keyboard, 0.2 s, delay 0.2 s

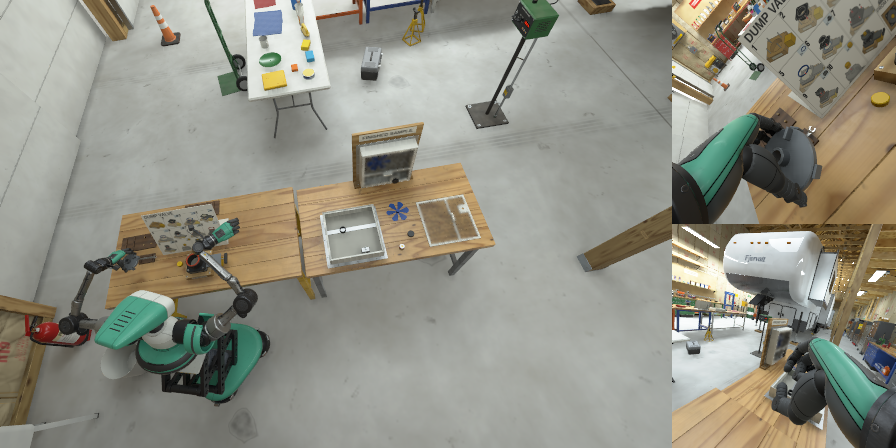R -599 1334 687, 24 73 64, 79 -53 30, 8, tips 18 31 106, 18 64 108, 6 44 74, -9 41 66, -21 39 60. L -1319 1607 594, -1 100 -1, -13 -2 -99, 95, tips 15 10 124, 21 -99 126, 4 -99 125, -12 -95 122, -28 -96 106. Base. Camera 1757, -6 89 45, 100 7 0

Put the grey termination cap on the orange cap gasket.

L> d54 r8 w4 q10 x15
